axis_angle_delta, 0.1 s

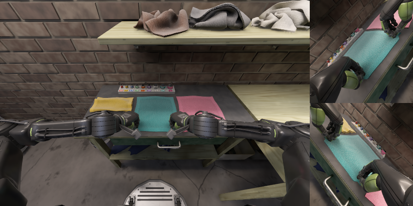R 383 -98 816, 6 3 -100, 94 33 7, 0, tips 15 51 118, 23 54 124, 4 59 125, -12 52 121, -28 54 109. L 387 102 815, 7 -2 -100, -93 35 -8, 0, tips 15 -51 118, 21 -56 124, 3 -59 124, -13 -54 121, -27 -56 109. Base. Head 0 45. Camera 103 0 1279, 71 0 -71, 0 -100 0

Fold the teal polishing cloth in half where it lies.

right position: -0.1 -0.1 -0.1; rotation: -0.39 0.87 -0.29 0.6; gripper: 0.0; thumb: 0.3 1.1 -0.6; index: -0.2 -1.3 -0.6; middle: 0.1 -0.9 -0.4; ring: 0.0 -0.1 0.0; little: 0.0 0.0 0.0
left position: 0.0 0.1 0.0; rotation: 0.48 0.79 0.39 0.5; thumb: 0.3 -1.1 -0.6; index: 0.0 1.2 -0.5; middle: 0.1 0.7 -0.3; ring: 0.0 0.0 0.0; little: 0.0 0.0 0.0
base: 0.0 0.0 0.0
head: -0.1 0.0
